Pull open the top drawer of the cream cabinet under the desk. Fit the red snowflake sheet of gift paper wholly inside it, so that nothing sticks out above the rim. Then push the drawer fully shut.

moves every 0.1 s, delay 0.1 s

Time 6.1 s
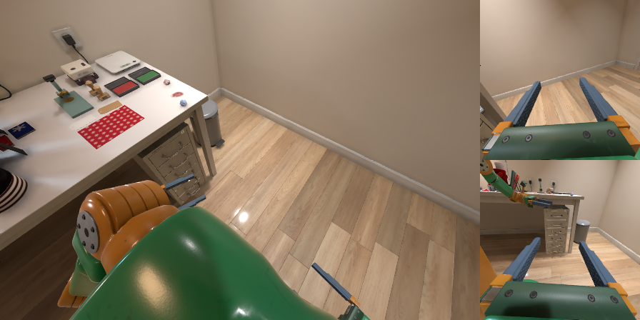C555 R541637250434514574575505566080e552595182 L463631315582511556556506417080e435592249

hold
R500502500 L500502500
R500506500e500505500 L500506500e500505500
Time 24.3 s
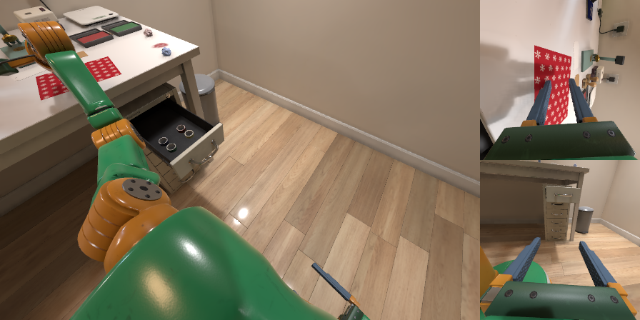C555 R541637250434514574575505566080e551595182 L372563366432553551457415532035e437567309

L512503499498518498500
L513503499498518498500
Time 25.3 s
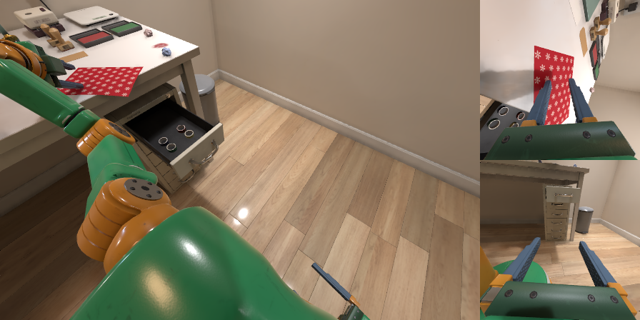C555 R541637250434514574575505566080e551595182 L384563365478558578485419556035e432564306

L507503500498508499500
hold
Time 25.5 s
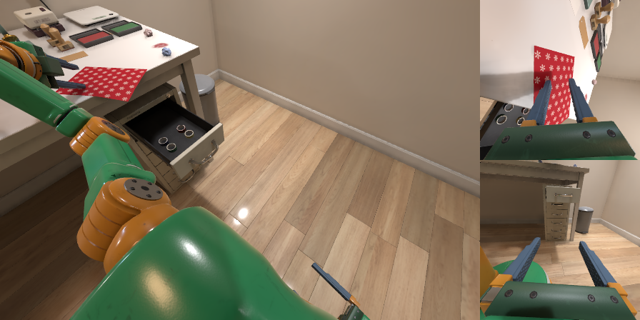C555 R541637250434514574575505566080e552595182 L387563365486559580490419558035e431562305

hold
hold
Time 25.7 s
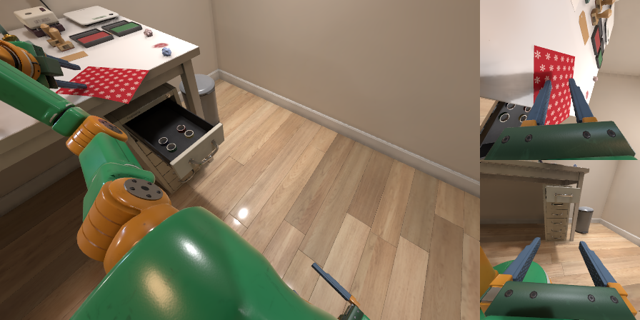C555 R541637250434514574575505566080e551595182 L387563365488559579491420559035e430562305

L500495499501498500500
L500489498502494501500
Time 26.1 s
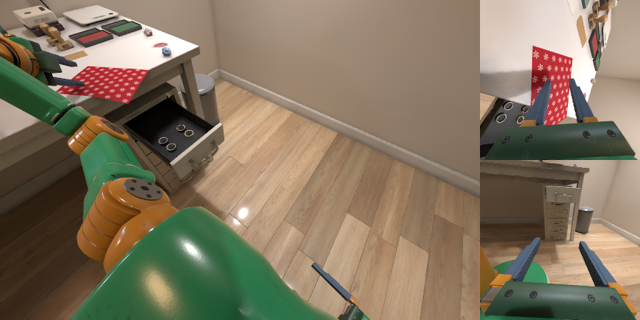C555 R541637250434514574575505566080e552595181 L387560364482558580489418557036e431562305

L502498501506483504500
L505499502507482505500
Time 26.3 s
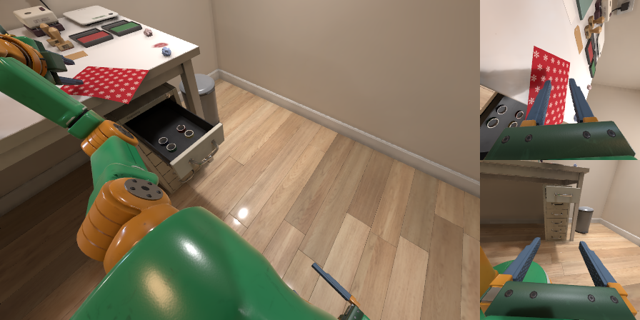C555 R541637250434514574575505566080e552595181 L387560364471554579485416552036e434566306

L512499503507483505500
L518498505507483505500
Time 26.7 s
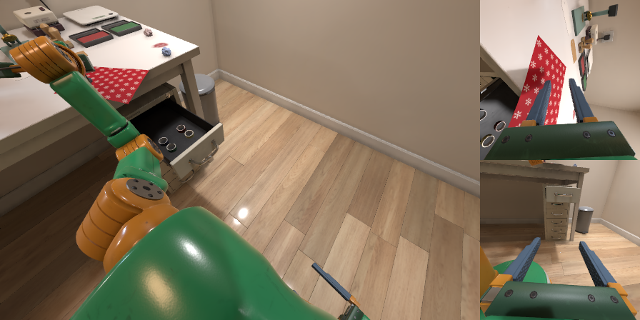C555 R541637250434514574575505566080e552595181 L392559366447543573479410539036e443576307

L533496508508484505500
L534497508507485504500
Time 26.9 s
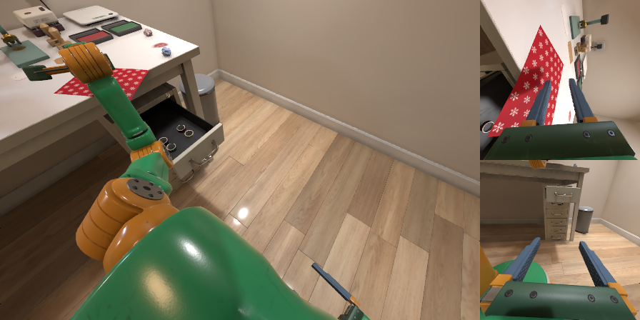C555 R541637250434514574575505566080e551595181 L399559368437537568479407531036e448581307

L534497507506484503500
L533498506505483502500
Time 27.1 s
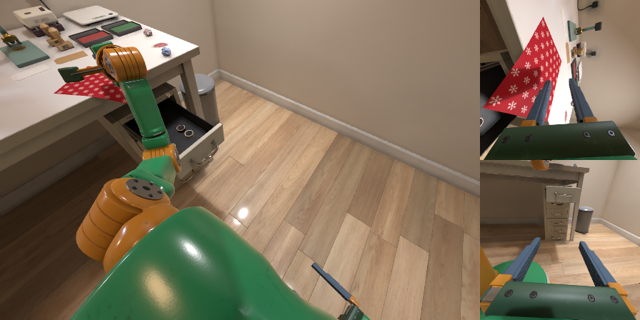C555 R541637250434514574575505566080e551595181 L406558369429532562478405524036e453583307

L534499505505482502500
L534502503504482502500
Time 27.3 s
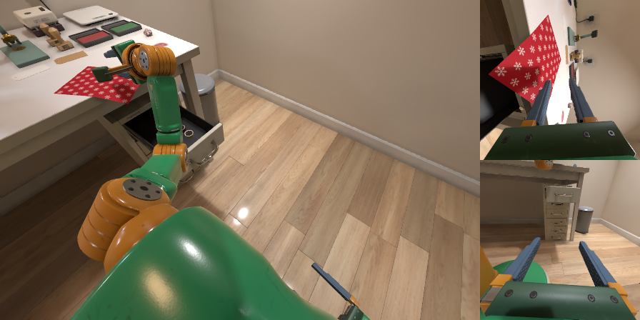C555 R541637250434514574575505566080e551595181 L415558371419528551477404516036e461582310

L531509499503482502500
L525516495501483502500
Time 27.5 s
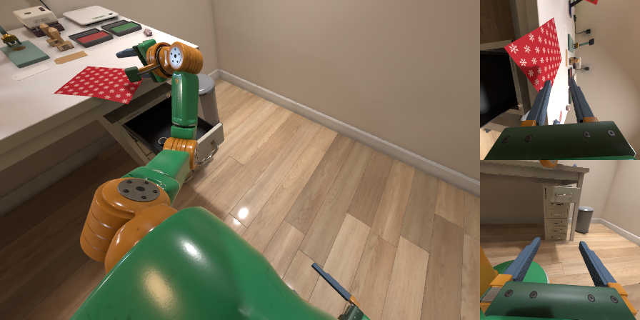C555 R541637250434514574575505566080e551595181 L421559371414526543477403511036e464580311

L518519493501487502500
L512517494500490502500
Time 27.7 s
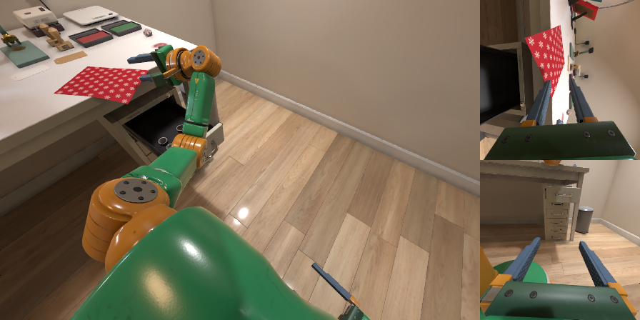C555 R540637250434514574575505566080e551595181 L426563370408524532477403508036e469579312

L505510496
L501504498
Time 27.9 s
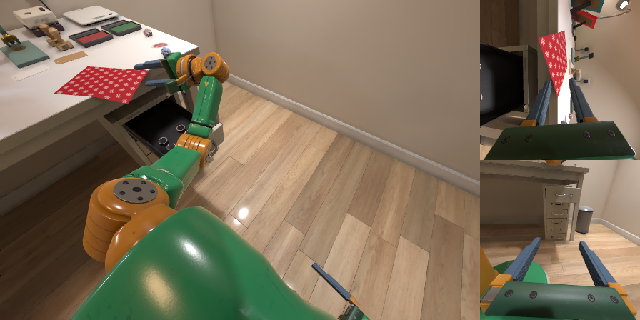C555 R540637250434514574575505566080e551595181 L428566369406522526478403506036e471579312

L500501499500500499500
L500500499
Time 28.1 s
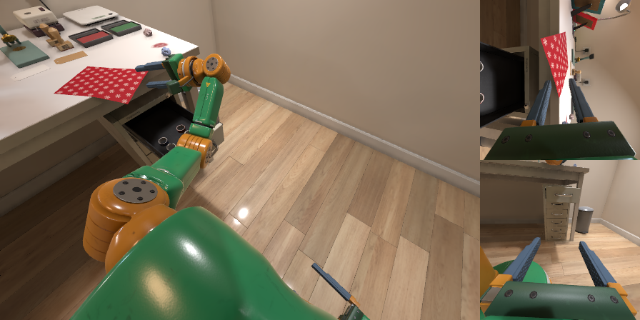C555 R540637250434514574575505566080e551595181 L428567369406523526478403506036e472579312

L499500498500500500508
L494505495
L488509494501499499500
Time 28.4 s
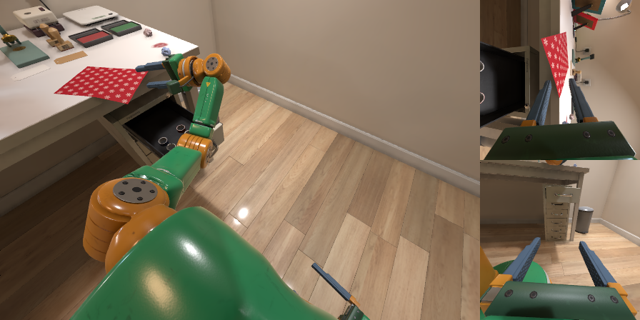C555 R540637250434514574575505566080e551595181 L428567369406523526478403506037e472579311

L481511497
L476510501
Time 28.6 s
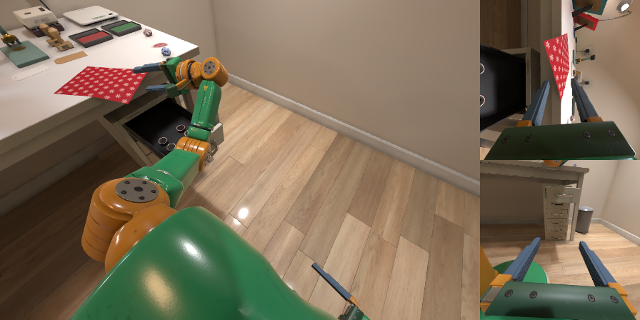C555 R540637250434514574575505566080e551595181 L426568368406523526478403506044e470581310

L477507503
L483504503
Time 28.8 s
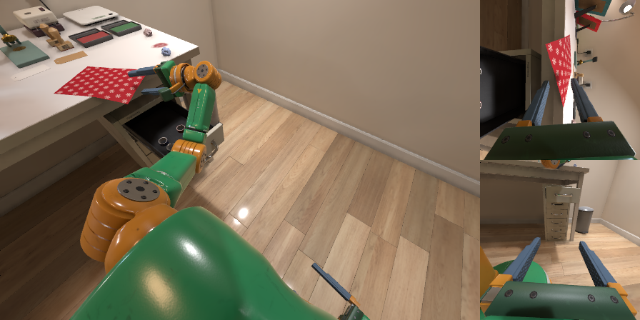C555 R540637250434514574575505566080e551595181 L421571368406523525477403505044e467582310

L491502502
hold
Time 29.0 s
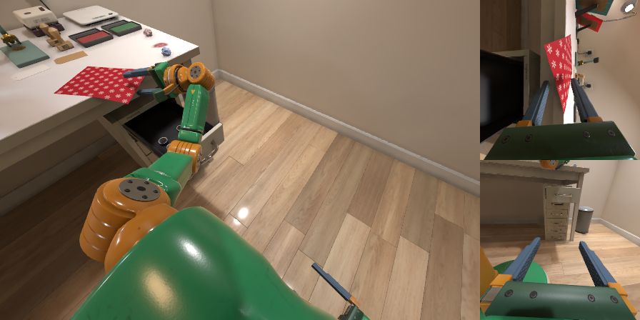C555 R541637250434514574575505566080e551595181 L417572369406524525477403505044e465582310

L500499499
L500499499500500500460
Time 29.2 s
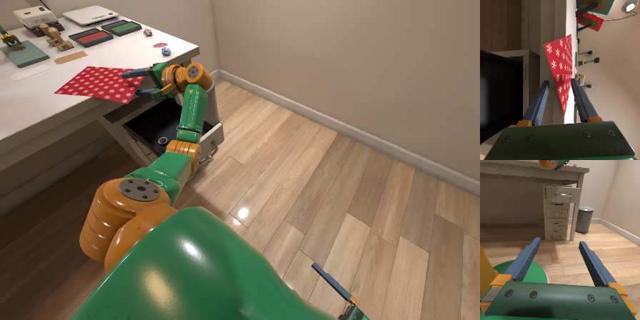C555 R541637250434514574575505566080e551595181 L416572369406524525477403505044e465582310

L500499499500500500460
L500499499500500500464
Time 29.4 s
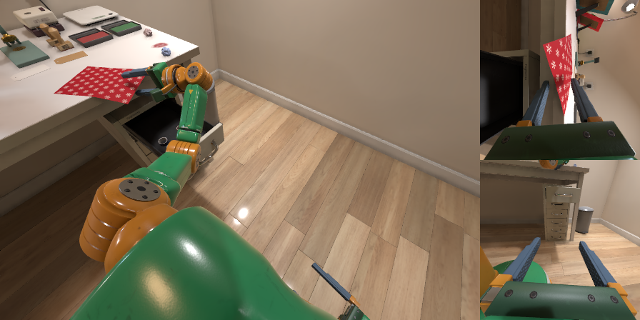C555 R541637250434514574575505566080e551595181 L416572369406524525477403505036e465582310

hold
hold
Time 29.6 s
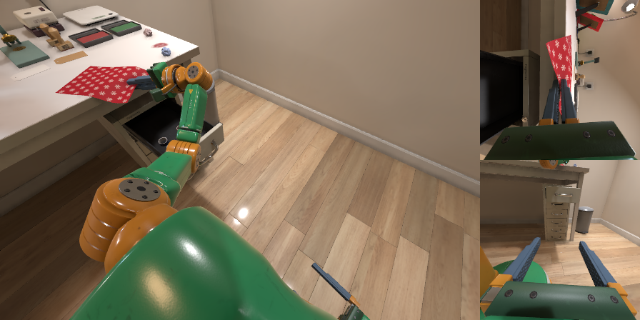C555 R541637250434514574575505566080e551595181 L416572369406524525477403506002e465582310

hold
L500500499500501500500
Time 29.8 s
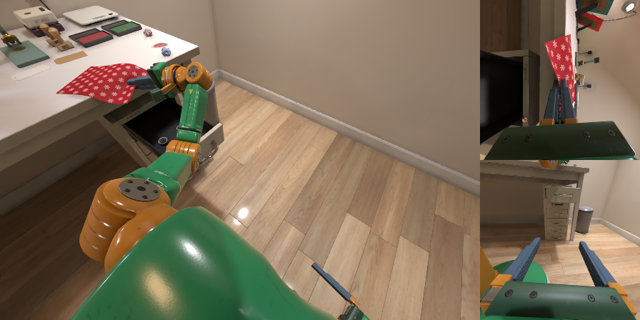C555 R540637250434514574575505566080e551595181 L416572369406524525477403506002e465582310

L504500499500504500500
L508500499500507500500
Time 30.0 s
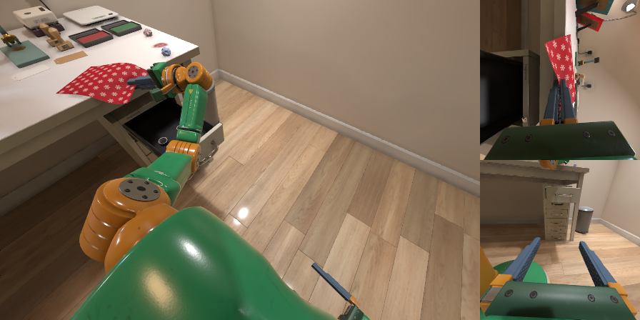C555 R540637250434514574575505566080e551595181 L416572369406524526477403506002e465582310

L513501499499511499500
L517502499499514499500
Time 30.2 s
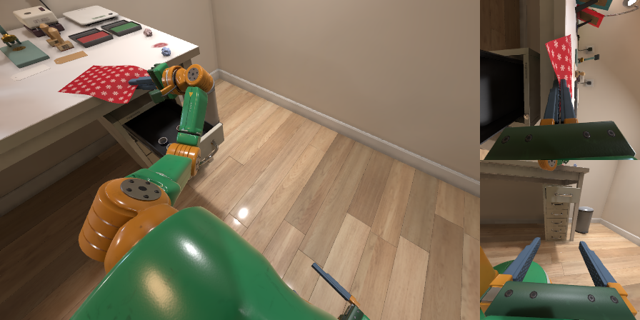C555 R541637250434514574575505566080e551595181 L418572369408524531477403507002e465584308

L520504498499516498500
L521507497499517498500
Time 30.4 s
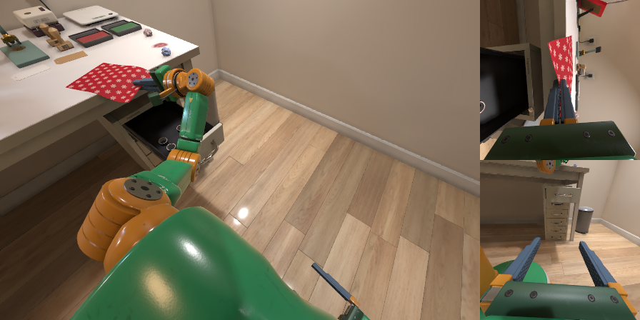C555 R540637250434514574575505566080e551595181 L421572369412525540477403510002e464587305

L523513496498518497500
L524520495496517495500
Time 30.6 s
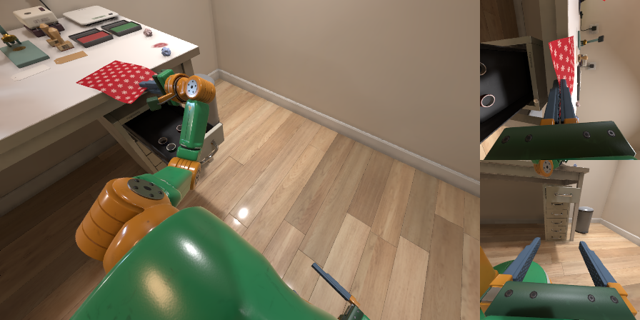C555 R540637250434514574575505566080e551595181 L426574369418526551478403513002e464591302

L524530493494513492500
L522538492492510491500
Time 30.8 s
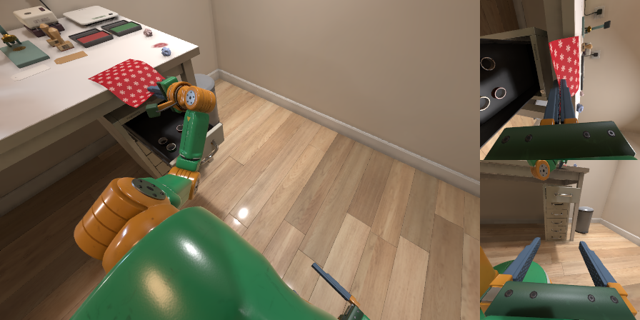C555 R541637250434514574575505566080e551595181 L431577368426530560477404518002e463595297

L518543492489507489500
L514543492487504488500
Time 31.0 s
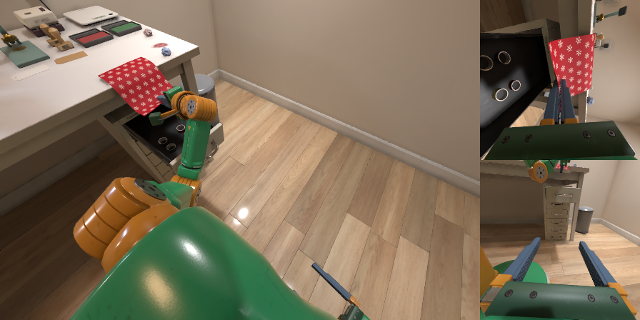C555 R541637250434514574575505566080e551595181 L436585366433537564473407525002e464598293

L512541493487502487500
L509539494487501487500
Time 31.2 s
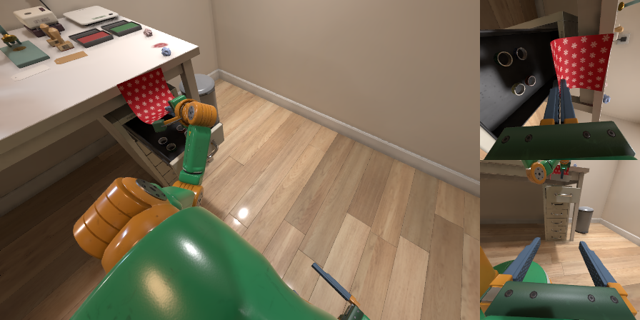C555 R541637250434514574575505566080e551595181 L439594365438548562466412534002e466599291

L506535495486501487500
L505532496486501487500
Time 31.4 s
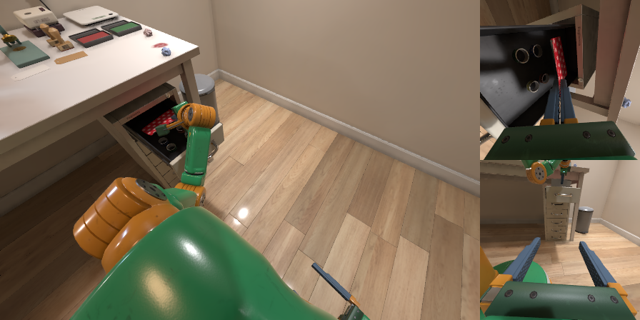C555 R541637250434514574575505566080e551595181 L441603364444559558458419542002e467599290

L504528497488500488500
L503524497490500489500
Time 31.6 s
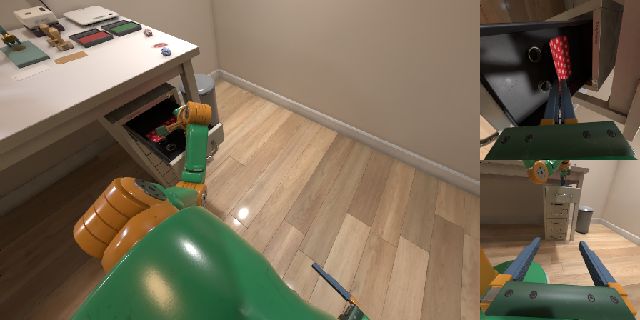C555 R541637250434514574575505566080e551595181 L442610363450570551452428550002e468598292

L502518497492500492500
L501512498494500494500
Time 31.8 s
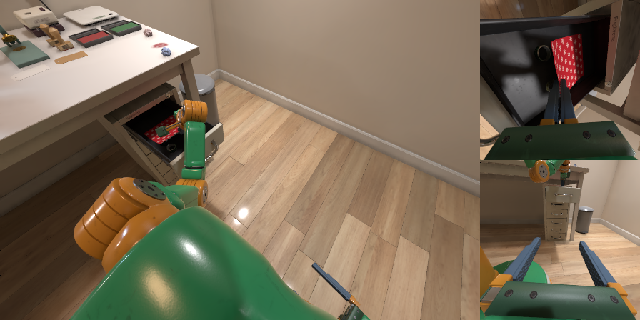C555 R541637250434514574575505566080e551595181 L443615362456577546446437555002e469597293

L501506499496500496500
L500502499
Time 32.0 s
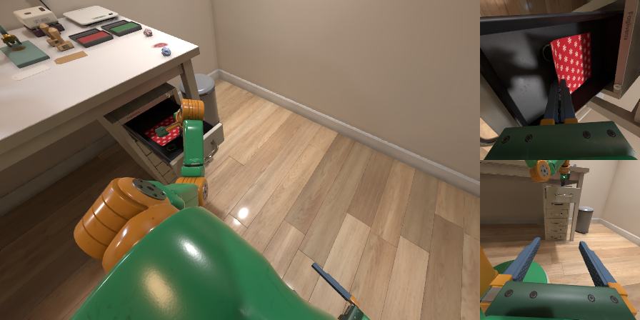C555 R541637250434514574575505566080e551595181 L443618362460581542443442558002e469597294

hold
hold
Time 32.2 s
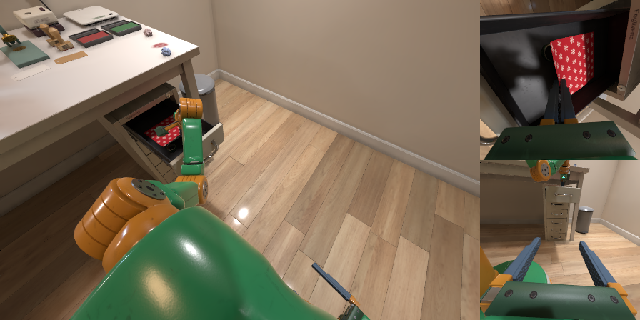C555 R541637250434514574575505566080e551595181 L443619362461583541442444559002e469596295

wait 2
L500499499500500500540
L500499499500500500540
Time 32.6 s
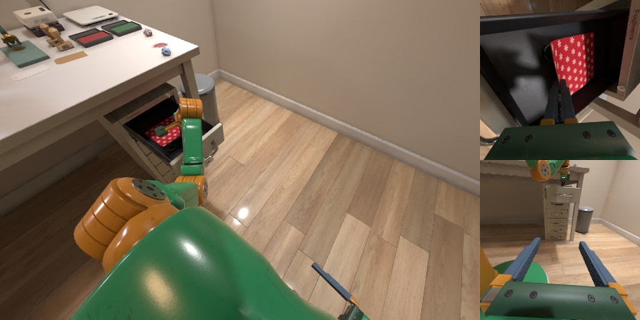C555 R541637250434514574575505566080e551595181 L443619362461583541442444559002e469596295

L500499500500500500530
hold
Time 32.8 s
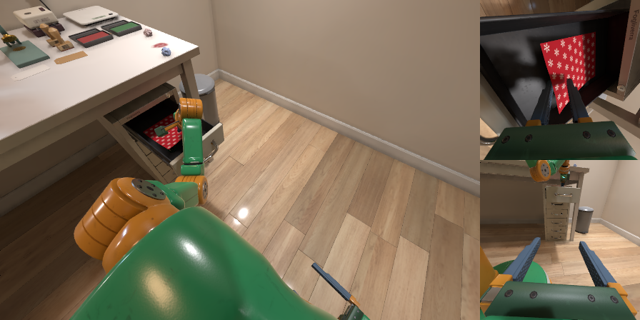C555 R541637250434514574575505566080e551595181 L444619362461583541442444559038e469596295

hold
L499500499
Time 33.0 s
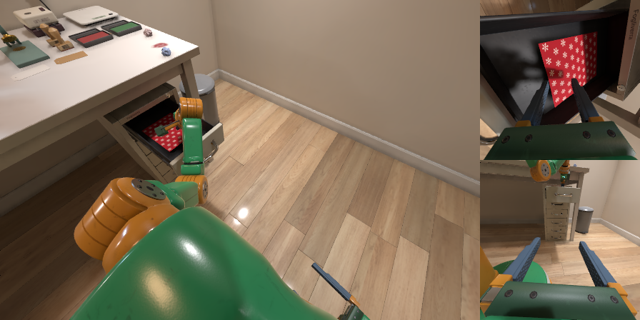C555 R541637250434514574575505566080e551595181 L444618362461583541442444559046e469596295

L501495497
L505487493501500500500
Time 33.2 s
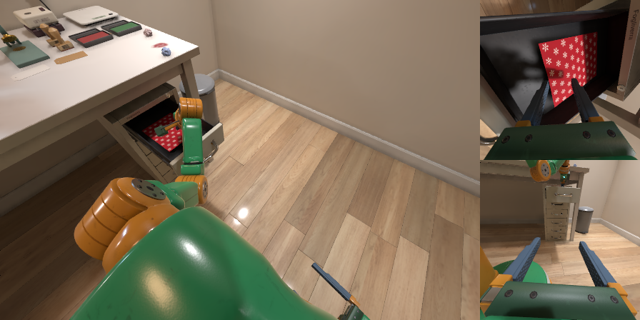C555 R541637250434514574575505566080e551595181 L443618362461583540442444559046e469596295

L505480494502500501500
L500478499503500502500
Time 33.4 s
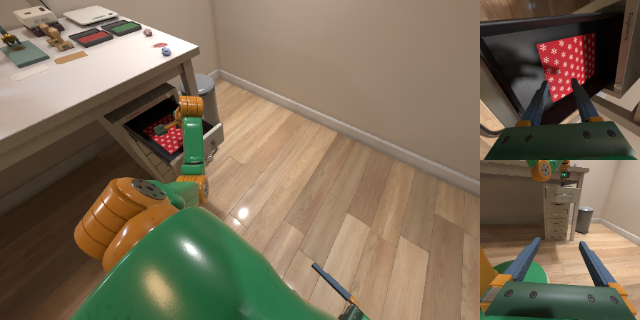C555 R541637250434514574575505566080e551595181 L445615360461582541443443559046e469596295

L491478509506499504500
L481477521511498506500
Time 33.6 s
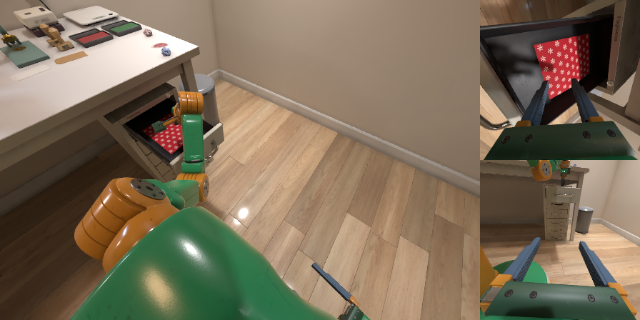C555 R540637250434514574575505566080e551595181 L444610361459580544444440557046e469595296

L483479520513498507500
L495484508513498507500
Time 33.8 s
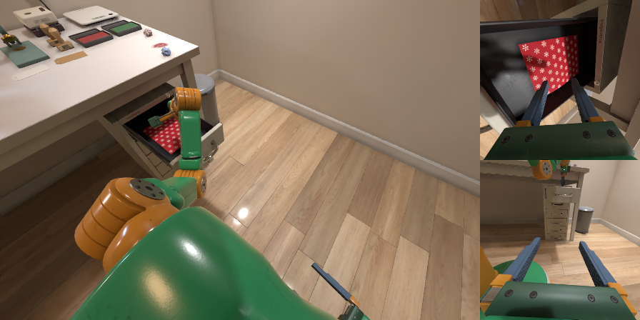C555 R541637250434514574575505566080e551595181 L440605366455574549446433551046e468594298

L512488492511498506475
L529492478509498505500
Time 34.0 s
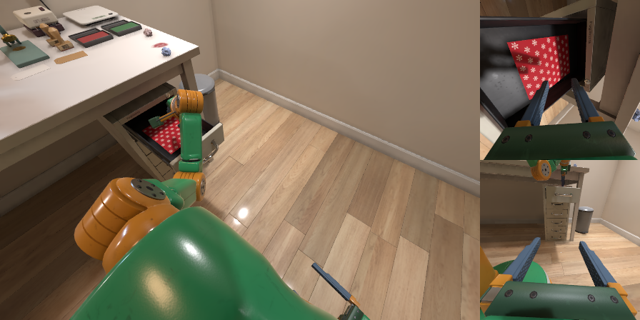C555 R541637250434514574575505566080e551595181 L440602367450567555449426544046e467595296

L538495470508498504460e523513470
L540497466507499503500e530511465
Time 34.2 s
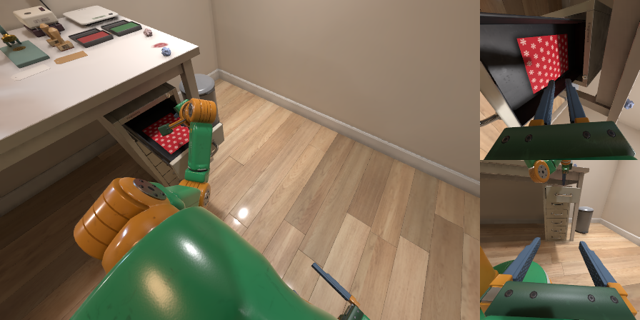C555 R541637250434514574575505566080e551595181 L450601360447561559451421537000e473599288

L539500466506499501500e528508463
L538505467505499500500e519506464
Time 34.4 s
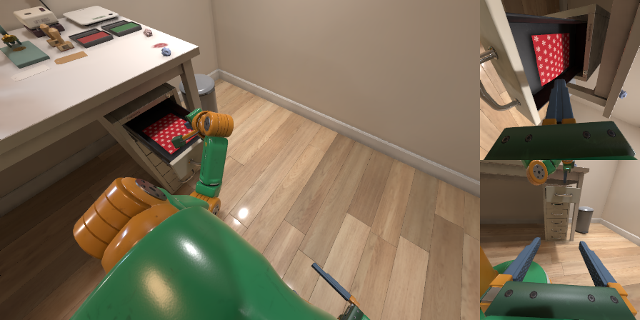C555 R540637250434514574575505566080e551595181 L456600354446557561453419534000e476600285

L532513470
L524522474500499502500
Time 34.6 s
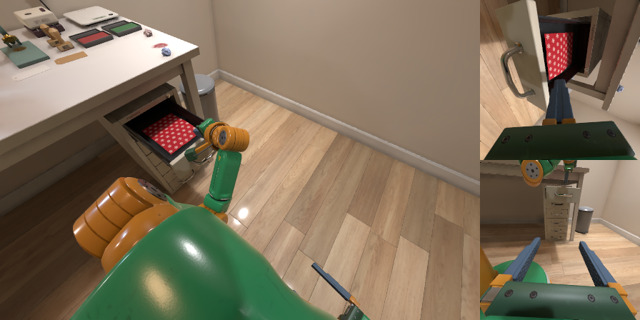C555 R540637250434514574575505566080e551595182 L464602348445555563453417531000e480602277

L516528480498499503500e495504478
L509527487497500503500e492503486
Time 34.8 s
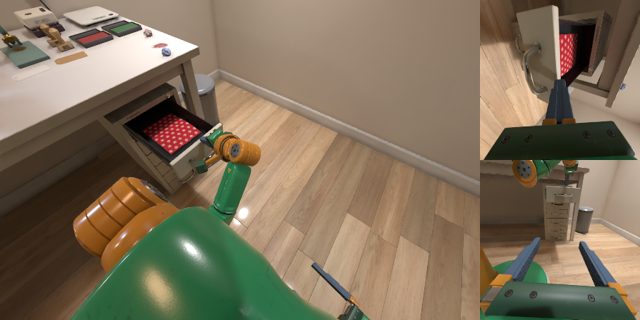C555 R540637250434514574575505566080e551595182 L468607343444554563454416530000e481603270

L503520492
L500510496
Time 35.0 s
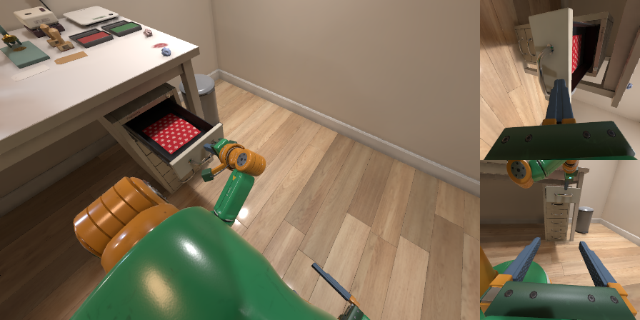C555 R540637250434514574575505566080e551595182 L470612341442553562456416532000e479603267

hold
hold
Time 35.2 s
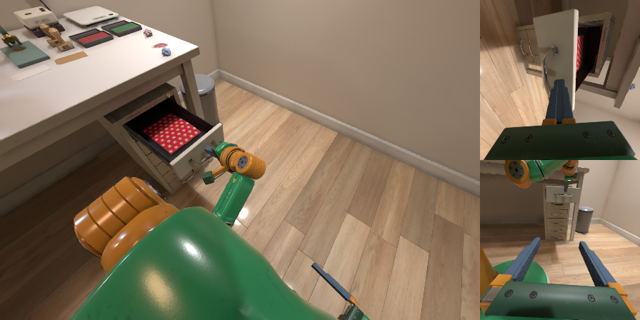C555 R540637250434514574575505566080e551595182 L470613340443554562456416532000e478604266

hold
L494500505
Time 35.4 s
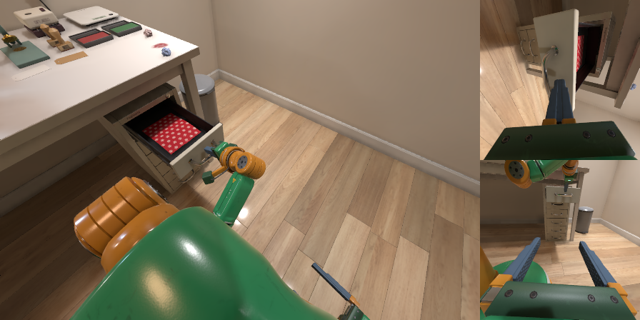C555 R540637250434514574575505566080e551595182 L470613340443554562456416532000e478604266

L487500510
L480500515
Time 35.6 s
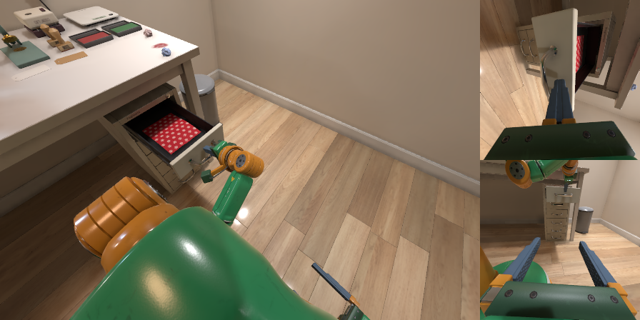C555 R540637250434514574575505566080e551595182 L468613342443554562456416533000e478604266

L474500518
L468500524
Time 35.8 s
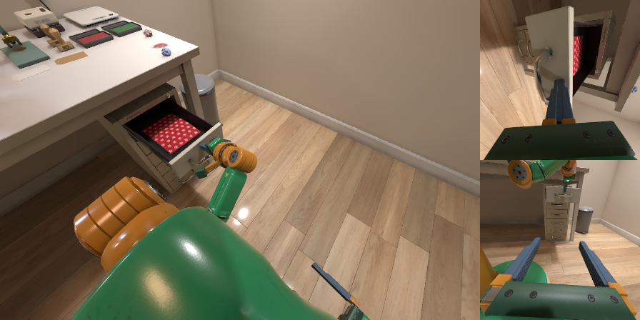C555 R540637250434514574575505566080e551595182 L464613345443554561456417533000e476604268

L463501528500499501500
L458501531
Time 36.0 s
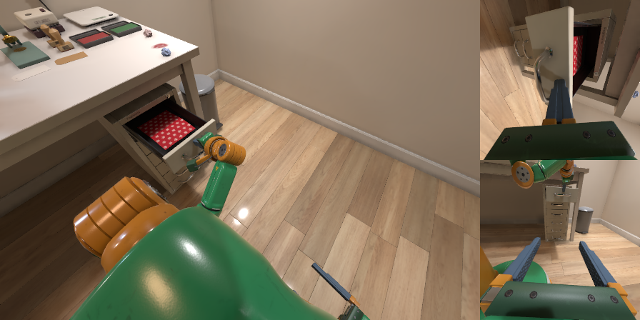C555 R540637250434514574575505566080e551596182 L457613350443555561455417533000e473604272

L456501532500500501500
L455500533
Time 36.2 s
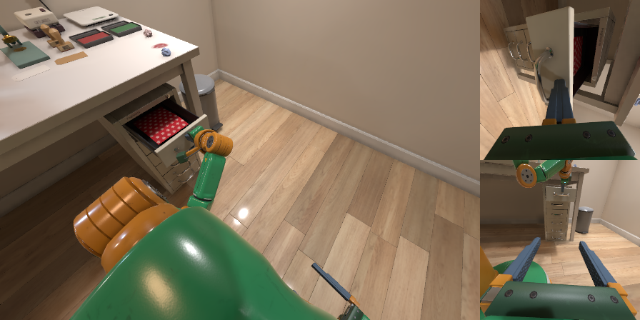C555 R540637250434514574575505566080e551595182 L448614357442555561456417533000e469604276

L455500533
L456500532
